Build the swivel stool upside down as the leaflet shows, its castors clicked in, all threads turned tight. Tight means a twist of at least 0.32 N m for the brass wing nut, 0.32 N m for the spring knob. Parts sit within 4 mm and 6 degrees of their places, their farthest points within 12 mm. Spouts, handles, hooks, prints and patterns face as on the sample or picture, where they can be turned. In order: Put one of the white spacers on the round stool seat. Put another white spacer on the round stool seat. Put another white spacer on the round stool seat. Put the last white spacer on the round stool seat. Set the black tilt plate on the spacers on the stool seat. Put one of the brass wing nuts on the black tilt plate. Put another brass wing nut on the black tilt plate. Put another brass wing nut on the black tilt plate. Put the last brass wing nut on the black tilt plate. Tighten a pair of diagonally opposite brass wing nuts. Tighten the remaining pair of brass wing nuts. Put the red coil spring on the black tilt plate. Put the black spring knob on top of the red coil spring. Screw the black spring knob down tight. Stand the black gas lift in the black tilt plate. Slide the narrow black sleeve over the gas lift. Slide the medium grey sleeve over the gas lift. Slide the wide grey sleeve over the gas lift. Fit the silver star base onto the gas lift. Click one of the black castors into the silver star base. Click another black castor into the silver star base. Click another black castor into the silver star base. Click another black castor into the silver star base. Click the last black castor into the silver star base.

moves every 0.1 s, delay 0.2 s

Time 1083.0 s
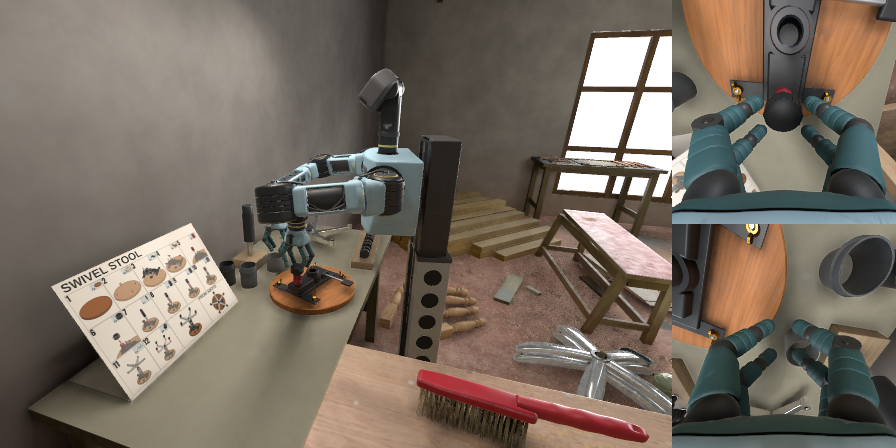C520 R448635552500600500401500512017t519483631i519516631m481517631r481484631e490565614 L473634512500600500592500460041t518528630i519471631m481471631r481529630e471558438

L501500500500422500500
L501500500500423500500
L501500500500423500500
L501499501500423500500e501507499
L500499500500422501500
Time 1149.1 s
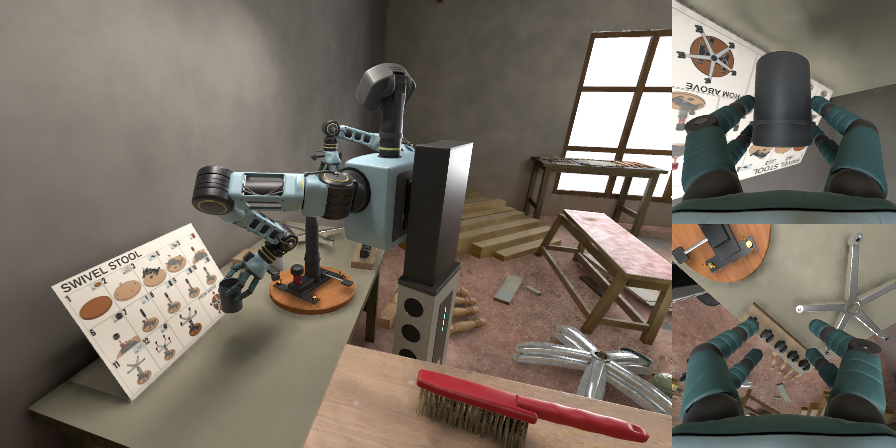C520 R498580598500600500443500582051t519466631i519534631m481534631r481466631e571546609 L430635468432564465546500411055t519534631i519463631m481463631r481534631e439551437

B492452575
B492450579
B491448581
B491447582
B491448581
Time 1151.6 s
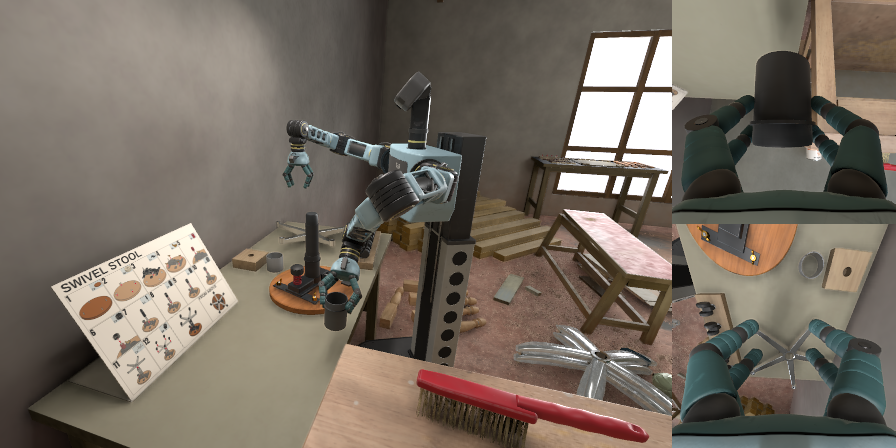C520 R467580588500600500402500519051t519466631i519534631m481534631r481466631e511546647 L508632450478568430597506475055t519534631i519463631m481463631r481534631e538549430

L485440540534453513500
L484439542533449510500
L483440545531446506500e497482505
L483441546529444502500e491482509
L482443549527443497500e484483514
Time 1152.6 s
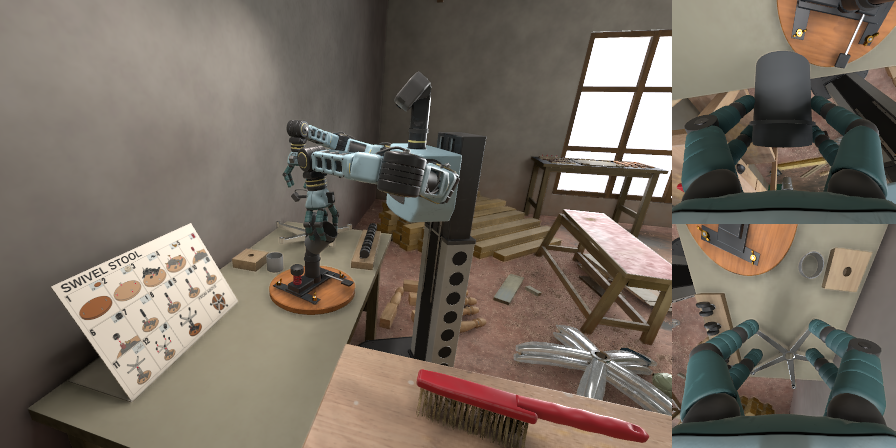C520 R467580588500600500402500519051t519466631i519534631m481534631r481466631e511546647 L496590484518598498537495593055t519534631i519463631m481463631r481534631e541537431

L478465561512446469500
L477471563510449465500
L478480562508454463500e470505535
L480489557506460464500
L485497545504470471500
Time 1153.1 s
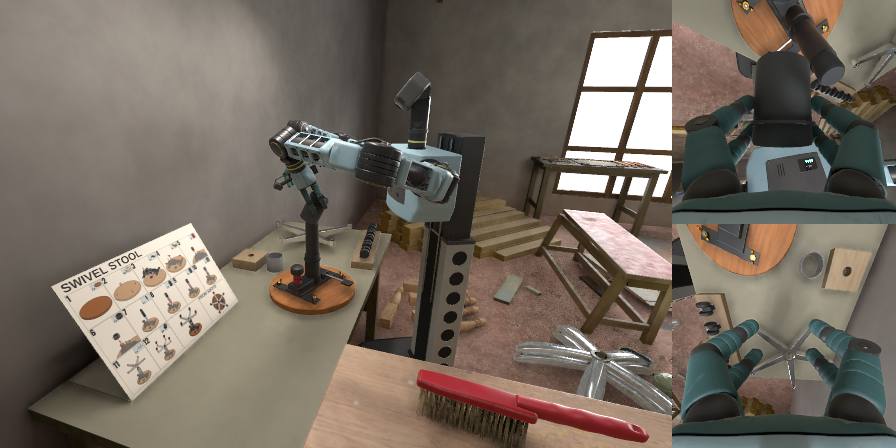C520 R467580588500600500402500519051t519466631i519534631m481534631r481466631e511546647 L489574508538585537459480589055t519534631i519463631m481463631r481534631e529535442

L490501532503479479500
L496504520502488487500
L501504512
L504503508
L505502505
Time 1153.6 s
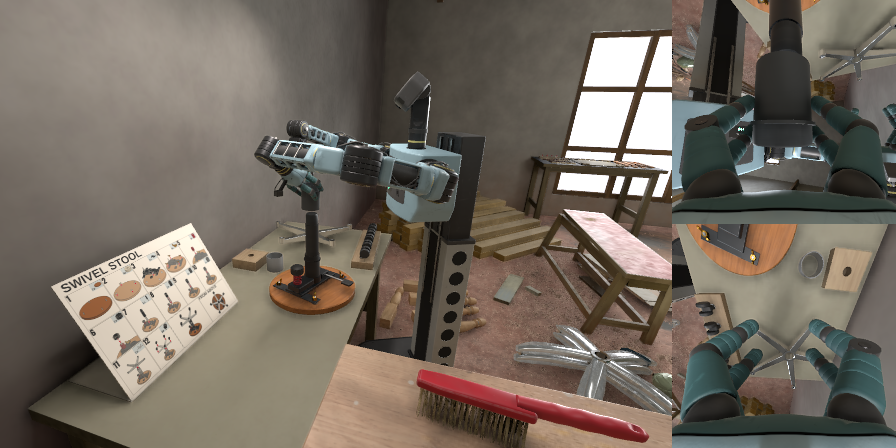C520 R467580588500600500402500519051t519466631i519534631m481534631r481466631e511546647 L483572526548566558423499564055t519534631i519463631m481463631r481534631e521537452

L504501503
L503500502i499508499m499508500r499493499
hold
hold
hold
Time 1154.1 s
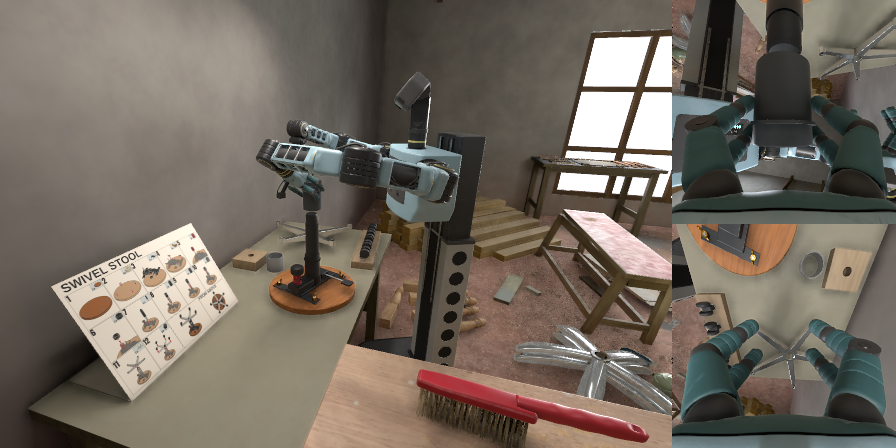C520 R467580588500600500402500519051t519466631i519534631m481534631r481466631e511546647 L484573528548564560422500563055t519534631i519463631m481463631r481534631e521538452

L501505499
L501510499
L501514499
L501516500
L501519500
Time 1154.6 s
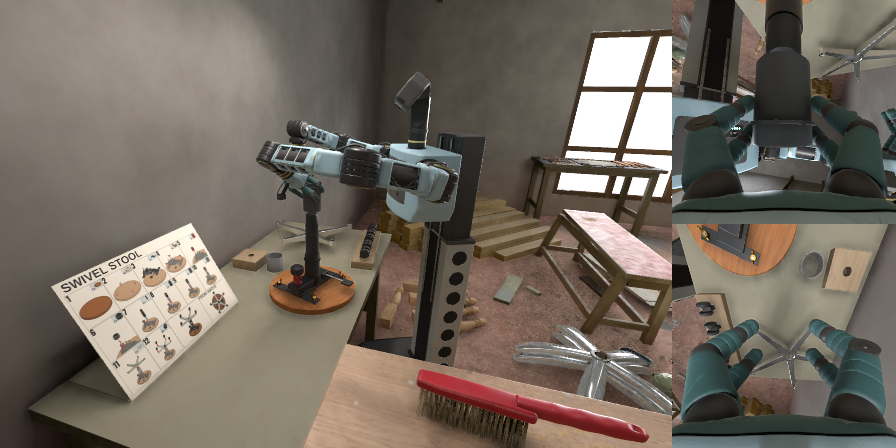C520 R467580588500600500402500519051t519466631i519534631m481534631r481466631e511546647 L484574528548564560422500563055t519534631i519463631m481463631r481534631e521539452

L501524500
L501533500
L501542499
L501549499e497519501
L501553499e496520503
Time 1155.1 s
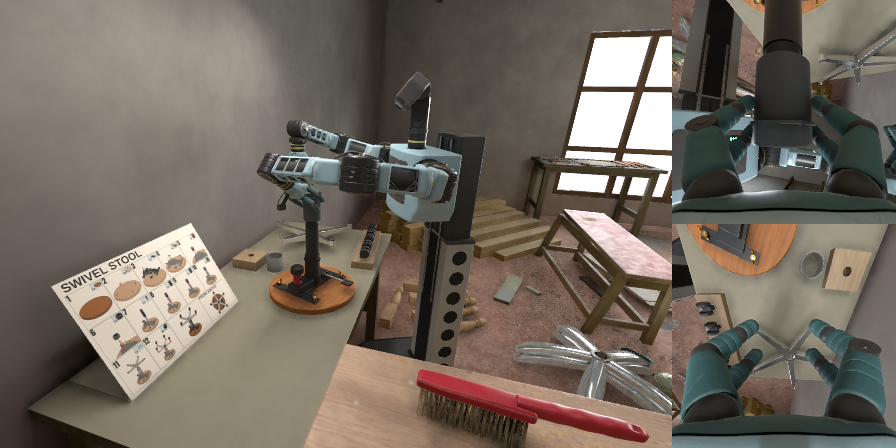C520 R467580588500600500402500519051t519466631i519534631m481534631r481466631e511546647 L484584529548564560422500563055t519534631i519463631m481463631r481534631e520543452

L502554500
L502553500
L502550500
L502545500i499508499m499508499r499493499
L501537499i499508499m499508499r499493499
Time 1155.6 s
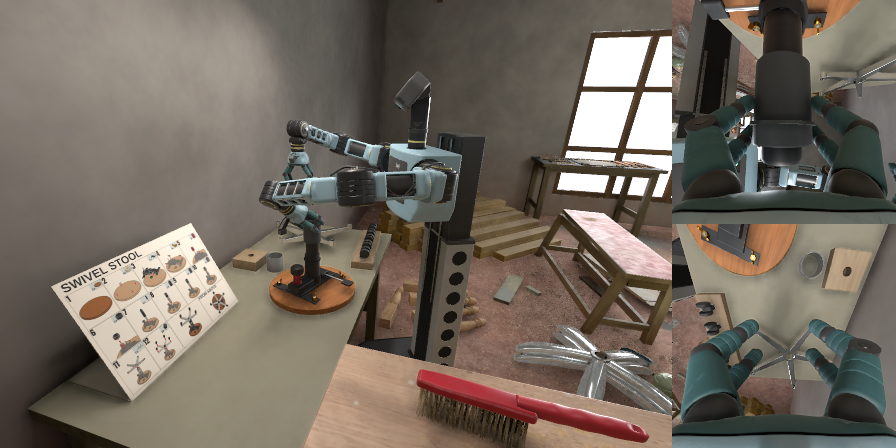C520 R467580588500600500402500519051t519466631i519534631m481534631r481466631e511546647 L484605529549564560422500563055t519534631i519463631m481463631r481534631e519551453

L501529499i499508499m499508499r499493499
L501522500i499508499m499508500r499493499
L501517500i499508499m499508500r499493499
L502511500i499508499m499508500r499493499
Li499508499m499508499r499493499
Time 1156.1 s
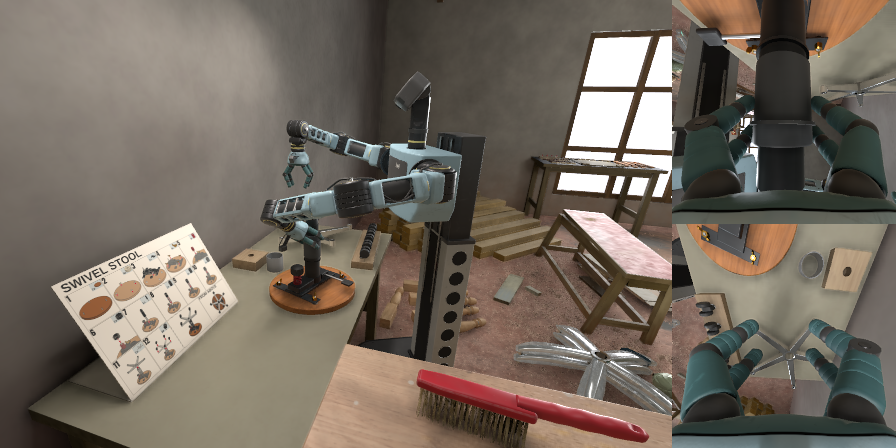C520 R467580588500600500402500519051t519466631i519534631m481534631r481466631e511546647 L484618529548564560422500563055t519534631i519463631m481463631r481534631e518558455

Li499508499m499508499r499493499
Li499508499m499508499r499493499
Li499508499m499508499r499493499
Li499508499m499508499r499493499
R500502498 Lt500497500i499504500m499504500r499496500
R497506497500501500500 Lt500499500i500499500m500500501r500499500
R492515493500502500500t499498500i500502500m500502500r500498500 L499498497t500502500i500498500m500498500r500502500
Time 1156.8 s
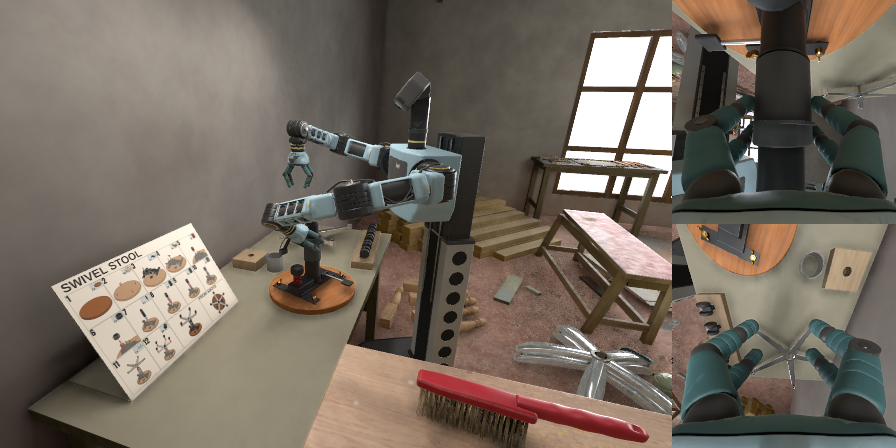C520 R467580588500600500402500519051t519466631i519534631m481534631r481466631e511546647 L484621529548564560422500563055t519534631i519463631m481463631r481534631e517560455

R486527490500503500500 L496496493t500504500i500496500m500496500r500504500
R481542486500504500500t500496500i500504500m500504500r500496500 L491492486t500511500i500491500m500491500r500511500
R476554484500505500500 L485486478501500500500i500493500m500493500
R475563483500506501500t500496500i500505500m500505500r500495500 L481482471497500503500i500496500m500496500
R475568483500507501500 L481479466491500507500t500502500r500503500
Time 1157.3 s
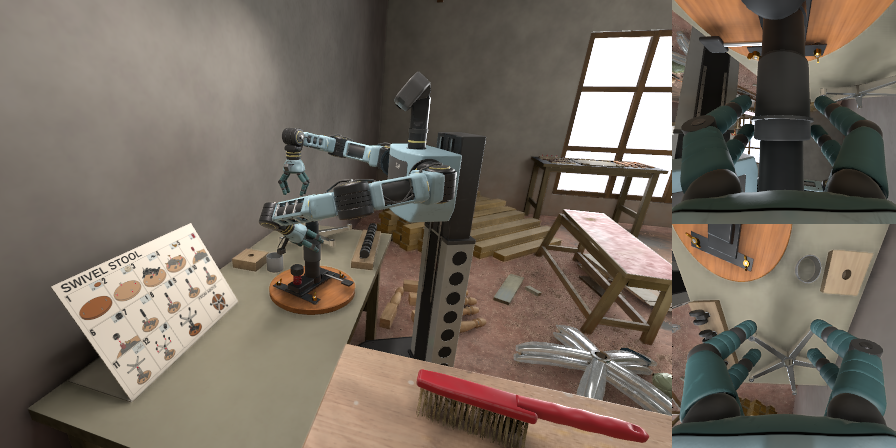C520 R462589585500600500403500523057t519463631i519536631m481536631r481464631e509548645 L482619526548564560422500563069t519542631i519457631m481456632r481541631e517560455

R475570483500507501500t500496500i500505500m500505500r500495500 L489480463481500515500
R476570483500507501500 L501483460468500525500e517445477
R476571484500506501500t500495500i500504500m500504500r500496500 L511488460460500531500e524433477
R477570484499506501500i500503500m500503500r500497500 L516495460457500534500e525434485
R479568486499506502500t500496500i500504500m500504500r500496500 L515500466462501530500e520447495
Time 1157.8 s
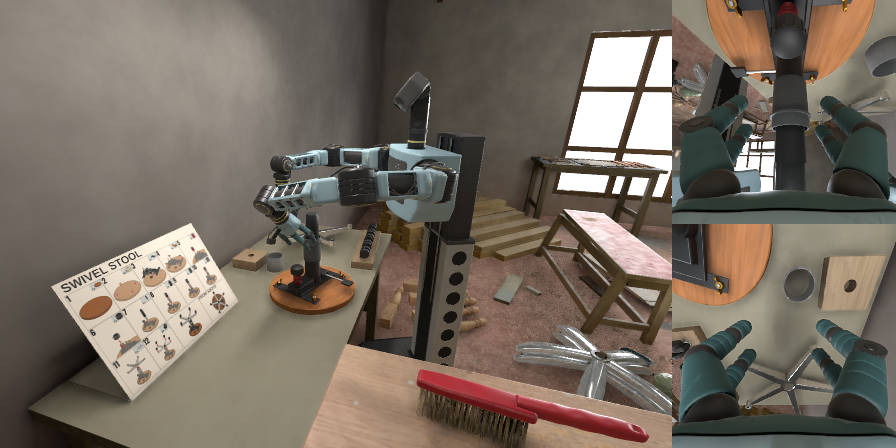C520 R451616578501600500405501532067t519458631i519542631m481542631r481458631e502557636 L476613512535583543422500562075t519546631i519455631m481454632r481545631e520550451

R480562487500506502500 L512504475470501523500
R484551489500505502500 L507504484480501515500
R488537492500504501500
R494524495i500501500m500501500r500499500
R498514498
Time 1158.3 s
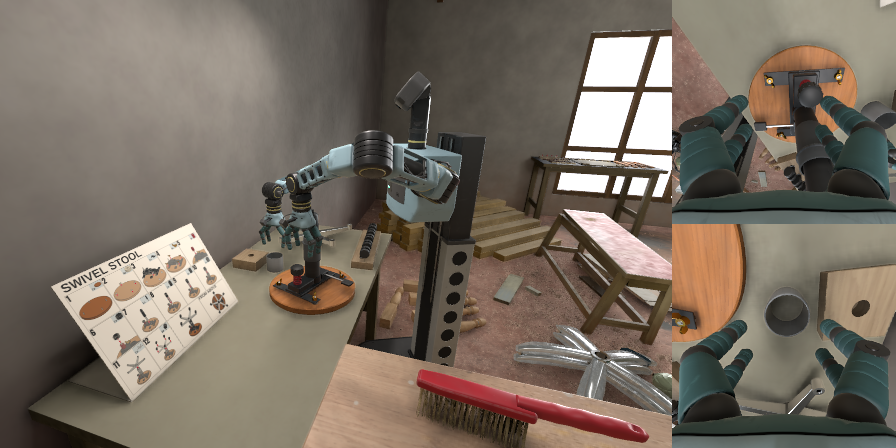C520 R442641573501600500408501539076t519454631i519546631m481546631r481454631e498568624 L480614500502600503422500563075t519546631i519455631m481454632r481545631e528530447

R500507500
hold
hold
hold
hold
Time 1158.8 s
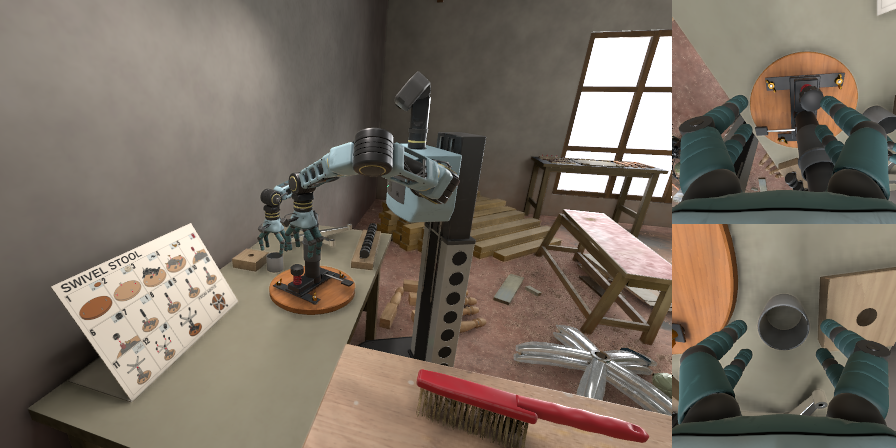C520 R441646572500600500408500540076t519454631i519546631m481546631r481454631e498571620 L480614500500600500422500563075t519546631i519455631m481454632r481545631e528528447

hold
R501499501
L502500501
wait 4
R502503500
R502508500
R502516500
R502521500
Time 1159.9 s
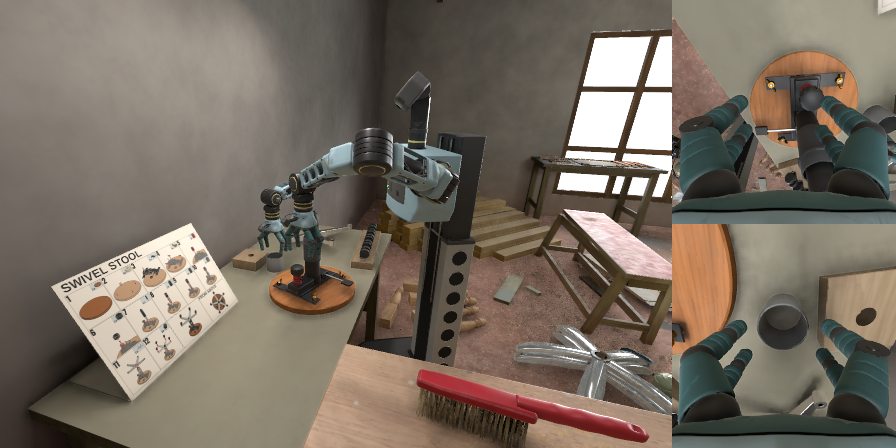C520 R441646573500600500408500540076t519454631i519546631m481546631r481454631e498571620 L480614500500600500422500563075t519546631i519455631m481454632r481545631e528528448

R502521500
R502517500t500506500i500494500m500496500r500505500
R502513500
R501510500t500506500m500496500r500505500
R501506500t500506500i500495500m500495500r500505500
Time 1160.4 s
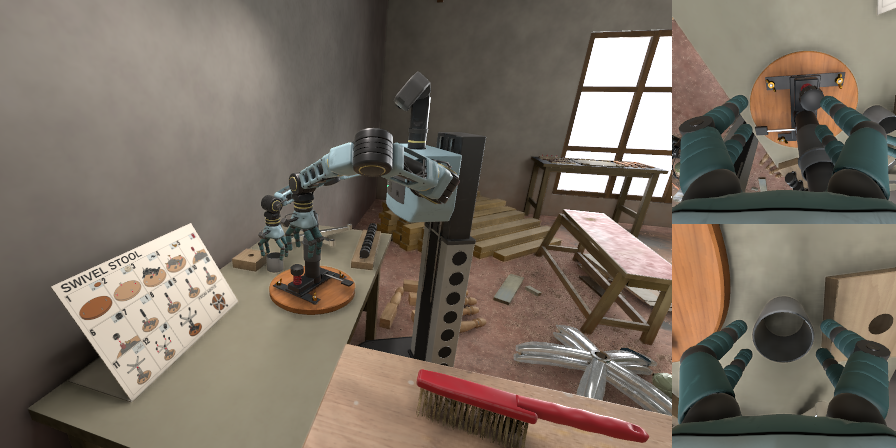C520 R441653573501600500408500540074t519455631i519545631m481546631r481455631e498574618 L480614500500600500422500563075t519546631i519455631m481454632r481545631e528528448

Rt500505500i500495500m500495500r500505500
Rt500505500i500495500m500495500r500505500
Rt500500501i500499500m500495500r500505500
Rm500495500r500505500
Rt500501500i500498500m500499500r500501500
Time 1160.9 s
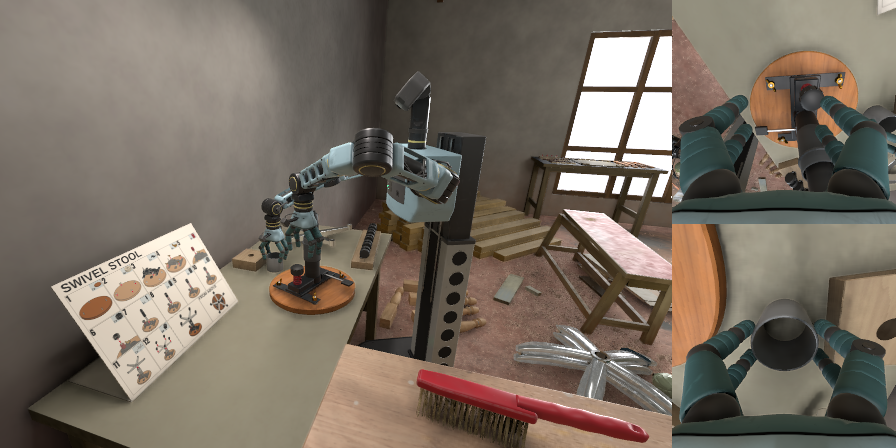C520 R441656573500600500408500540060t519463631i519539631m481539631r481462631e498576617 L480614500500600500422500563075t519546631i519455631m481454632r481545631e528528448

R501497500t500506499i500493499m500494499r500506499 L501499498
R501494500t500509499i500488499m500490499r500511499 L502497493
R501491500 L503495484
R501490500m500490499 L506492472
R501492500 L508491459e523509470
Rt500506499 L510492447e531514462
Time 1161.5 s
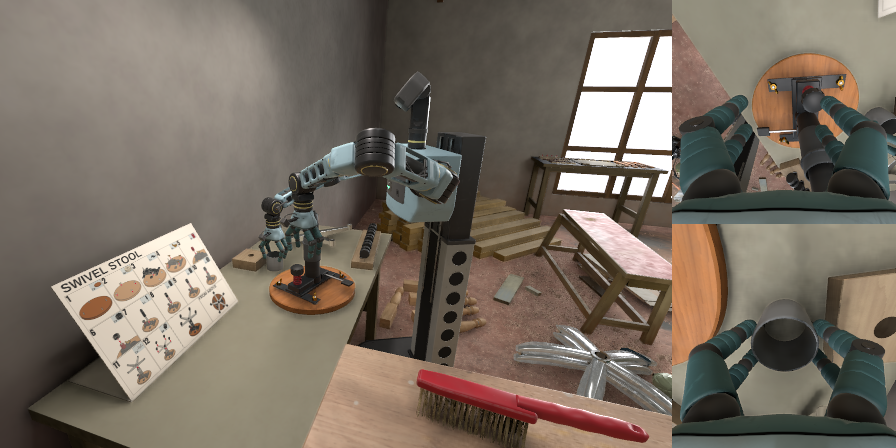C520 R441655573500600500408500540057t519465631i519538631m481537631r481465631e498575618 L480613497500600500422500563075t519546631i519455631m481454632r481545631e529528446

L511497442e534522460
L510503444e532522466
L509507454
L507508468
L504507481
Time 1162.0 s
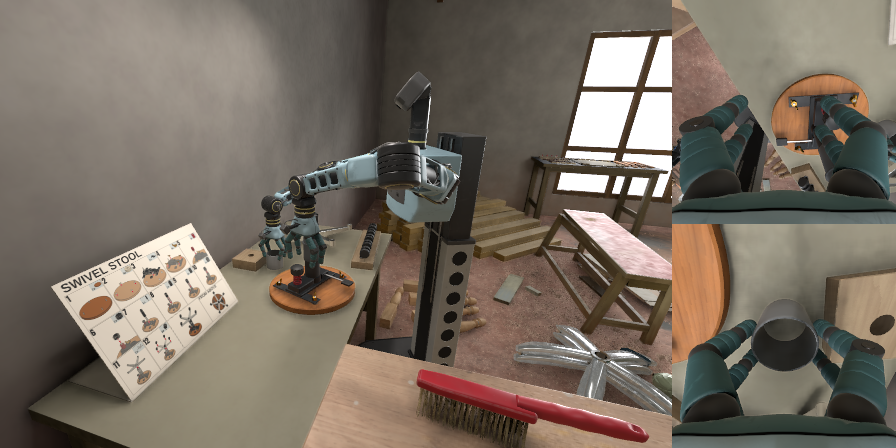C520 R441653572500600500408500540057t519465631i519538631m481537631r481465631e498574618 L484612477500600501422499563075t519546631i519455631m481454632r481545631e540534432

L503504491
hold
hold
L501500500
hold
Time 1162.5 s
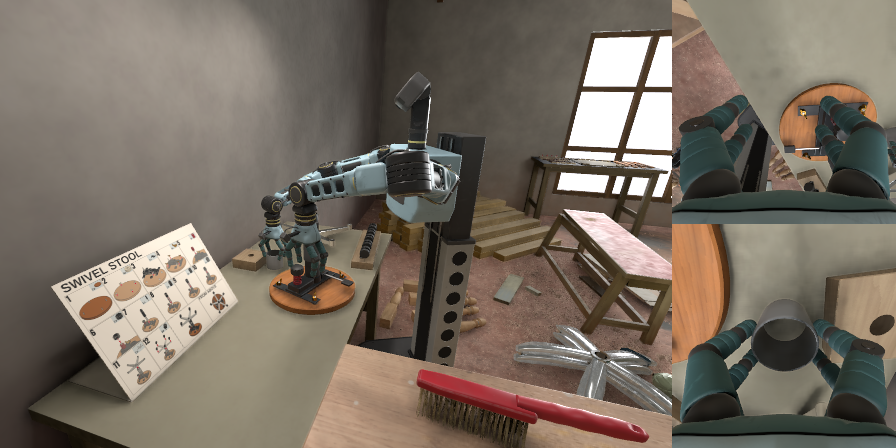C520 R441653573500600500409500540057t519465631i519538631m481537631r481465631e498574619 L485614470500600500422500563075t519546631i519455631m481454632r481545631e545537428

R501498500 L501499500
R501494500e499493498 L501495500e498495501
R501486500e499485498 L501487500e498487501
R501477501e499477499 L501477501e499479501
R501470501e499473500 L501470501e499475500
R501469501e500472500 L501469501e499474500
R501469500e500472499 L501469501e499473500
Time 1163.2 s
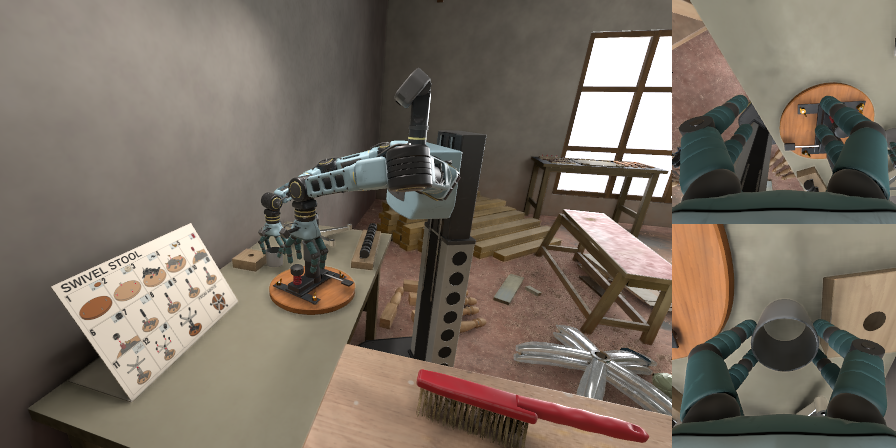C520 R441649572500600500409500540057t519465631i519538631m481537631r481465631e498571619 L485610470500600500422500563075t519546631i519455631m481454632r481545631e545534428

R501472500e500473498 L501472500e498473501
R501473500e500474498 L501473500e498473501
R501476501e500476497 L501476500e498474501
R501483501e500480496 L501483501e497479501
Re500487496
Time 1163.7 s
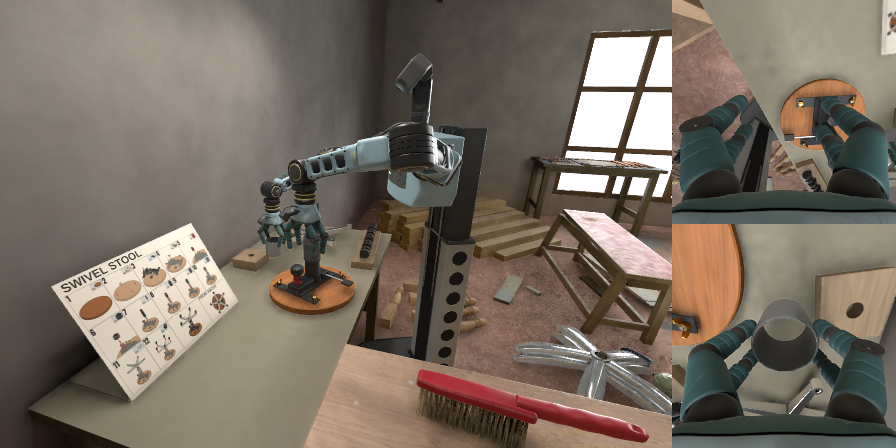C520 R441637572500600500408500540057t519465631i519538631m481537631r481465631e498559619 L485598470500600500422500563075t519546631i519455631m481454632r481545631e545523428

hold
R501498500 L501498500
hold
hold
hold
R504493498
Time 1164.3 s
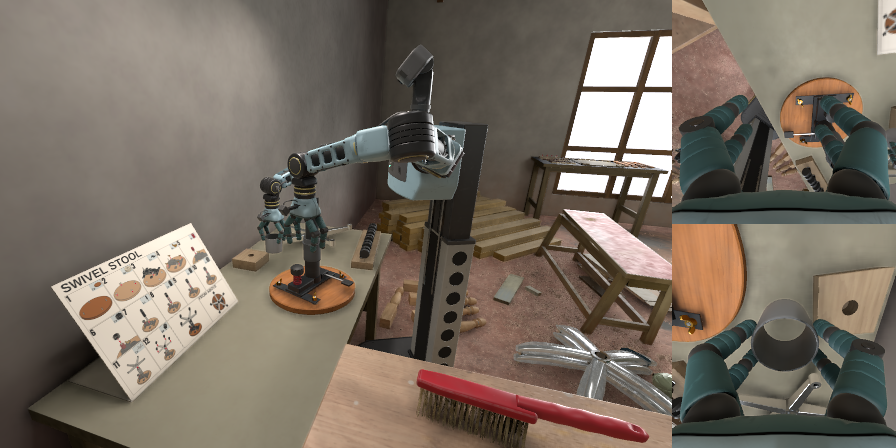C520 R441634572500600500408500540057t519465631i519538631m481537631r481465631e498554618 L485595470500600500422500563075t519546631i519455631m481454632r481545631e545518428

R507486495
R512472490
R517458484
R523444479
R527435474
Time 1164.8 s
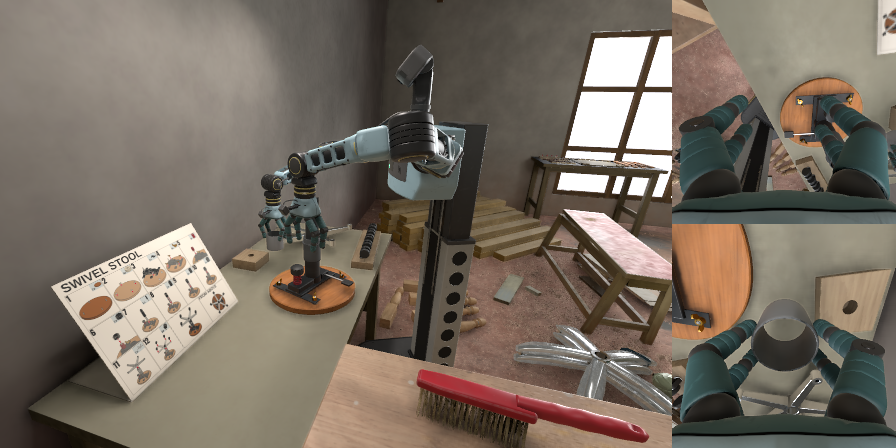C520 R443629570500600500408500540057t519465631i519538631m481537631r481465631e498552620 L485595470500600500422500563075t519546631i519455631m481454632r481545631e545518428

R530431471500500500500
R533430469
R535430468
R537432466
R539434464
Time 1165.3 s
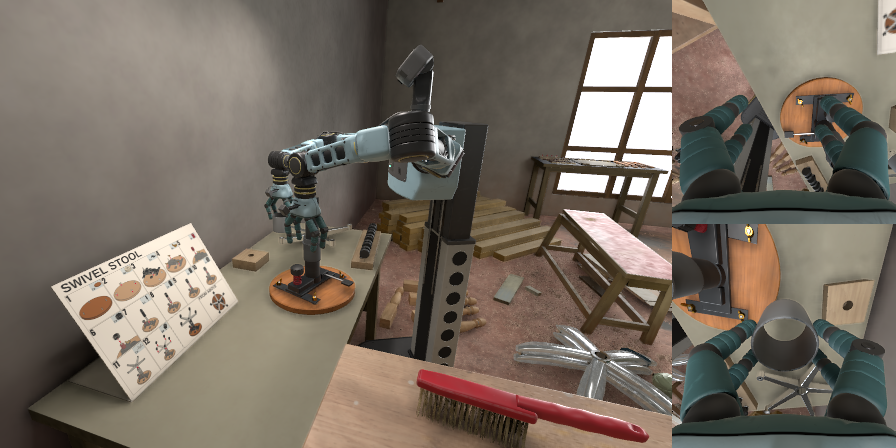C520 R454604559499600500408499540057t519465631i519538631m481537631r481465631e497543623 L485595470500600500422500563075t519546631i519455631m481454632r481545631e545518428

R541438461
R544443458
R547449455
R548461454
R546473457
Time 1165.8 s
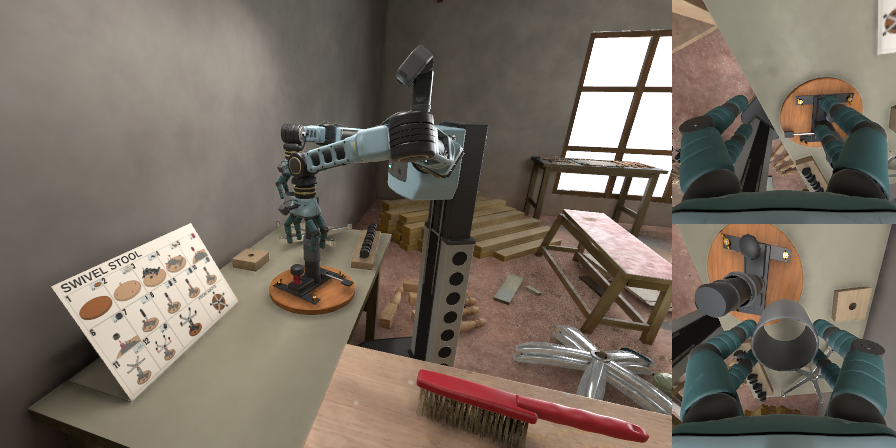C520 R469579544499600500408499540057t519465631i519538631m481537631r481465631e495532617 L485595470500600500422500563075t519546631i519455631m481454632r481545631e545518428

R537486465500500500500
R527496476
R516502488
R508506497
R504506502
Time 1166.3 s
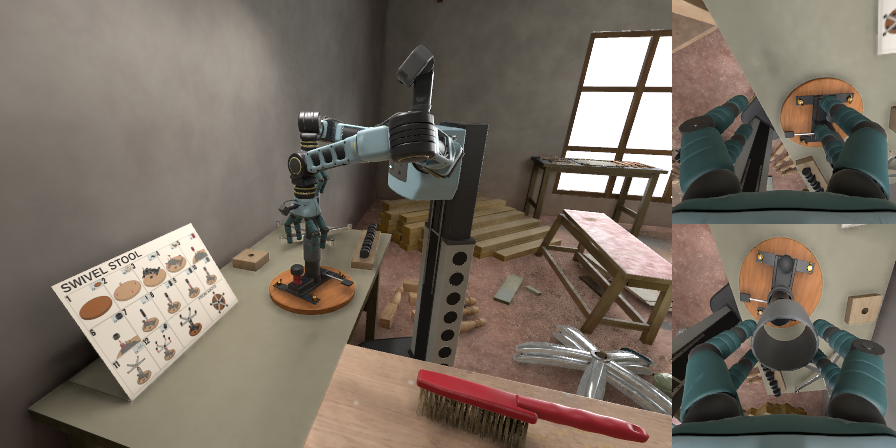C520 R484571529499600501409499540057t519465631i519538631m481537631r481465631e494527605 L485595470500600500422500563075t519546631i519455631m481454632r481545631e545518428

R502506503
R502504503
hold
hold
hold
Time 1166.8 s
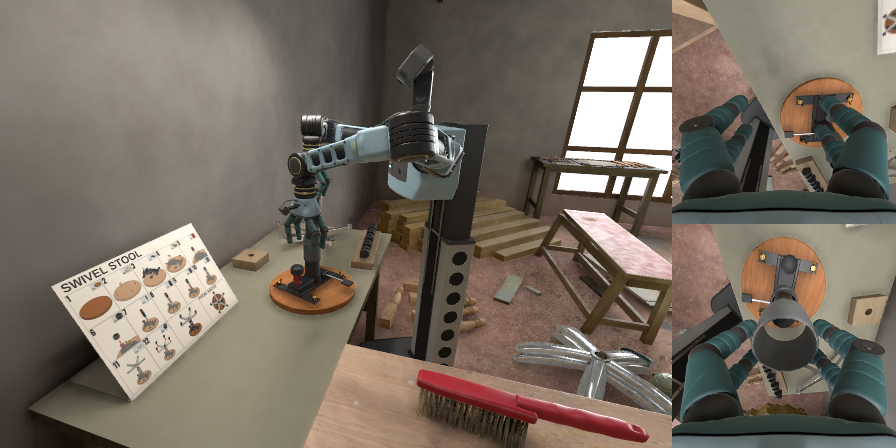C520 R485573529499600500409499540057t519465631i519538631m481537631r481465631e493528604 L485595470500600500422500563075t519546631i519455631m481454632r481545631e545518428

hold
hold
hold
R501500502
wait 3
R501504501501500499500
R502510501
R502514500502500499500
R502516500
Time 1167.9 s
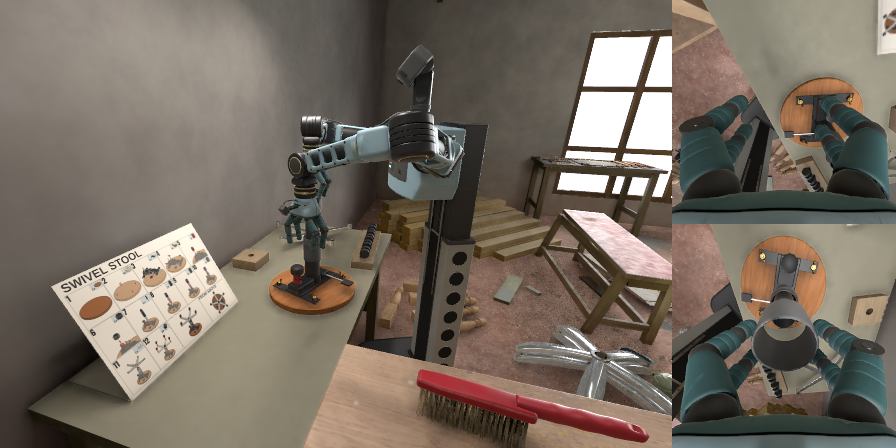C520 R485574529500600501408500540057t519465631i519538631m481537631r481465631e493529604 L485595470500600500422500563075t519546631i519455631m481454632r481545631e545518428

R502519501
R501524501
R501533501
R501542501
R501547502
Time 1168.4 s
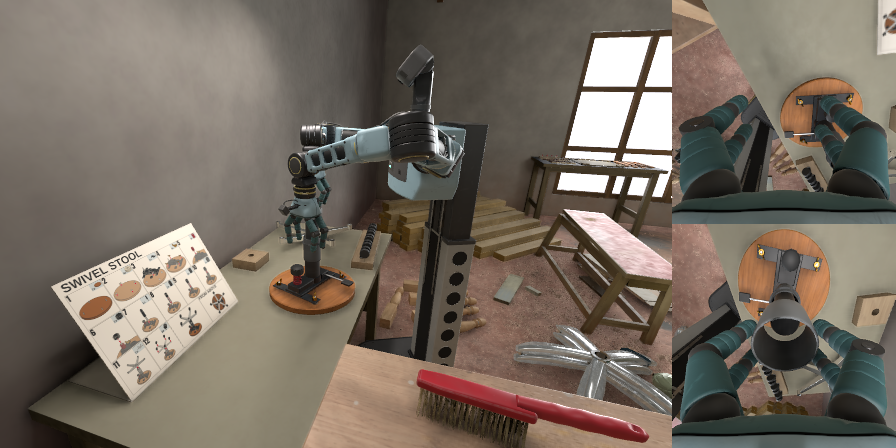C520 R485582529501600502409500540057t519465631i519538631m481537631r481465631e493532604 L485595470500600500422500563075t519546631i519455631m481454632r481545631e545518428

R501545502
R501538502
R502530501
R502523501
R502518501
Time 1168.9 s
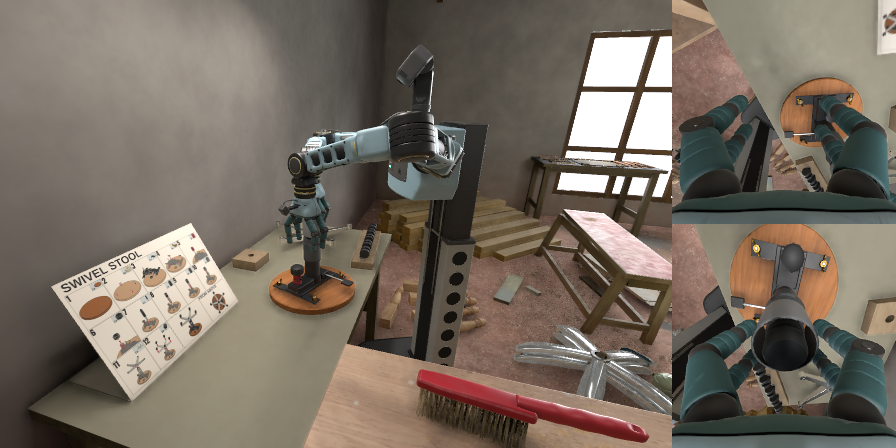C520 R485599529501600502409500540057t519465631i519538631m481537631r481465631e493539604 L485595470500600500422500563075t519546631i519455631m481454632r481545631e545518428

R501511501
R501506501
hold
hold
hold
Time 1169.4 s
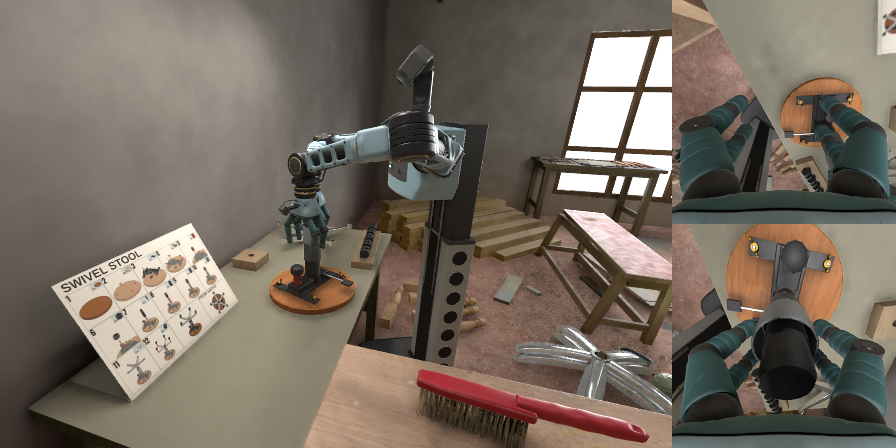C520 R485605529501600502408500540057t519465631i519538631m481537631r481465631e493543604 L485595470500600500422500563075t519546631i519455631m481454632r481545631e545518428

Rt500503500i501495500m501495500r501505500 L499498497
R500498501t500500501i500499500m500499500r500499500 L495496491
R500493501t500498500i500502500m500502500r500498500 L489493479
R500485501t500496500i500504500m500504500r500496500 L483491468
R501471501t500490500i500510500m500510500r500490500 L476491455
R501459502t500497500i500503500m500503500r500497500 L472493448
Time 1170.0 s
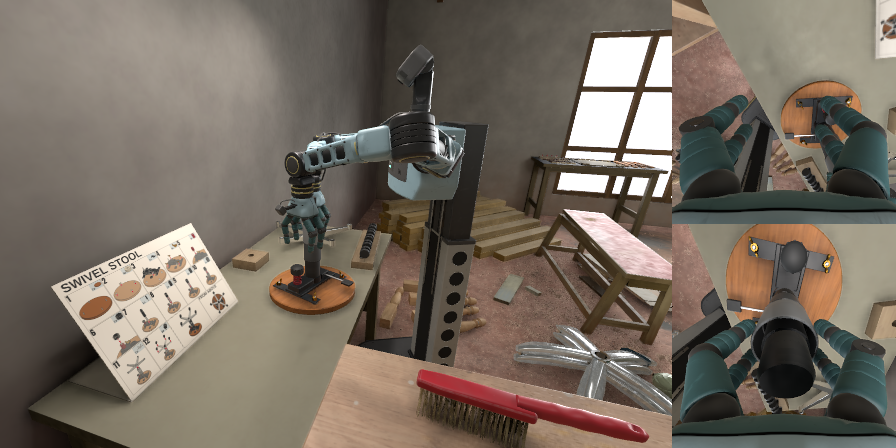C520 R485604529501600502408500540060t519463631i519539631m481539631r481463631e493542604 L482594466500600500422500563075t519546631i519455631m481454632r481545631e545518428

R500452506500501500500t500493500i500505500m500506500r500493500 L472499447499500501500
R499453514500503500500t500495500i500504500m500505500r500494500 L475504452
R496463534500507500500 L481508464
R492476556500510500500t500496500i500505500m500504500r500495500 L487508476
R490492572500513500500i500503500 L493505488
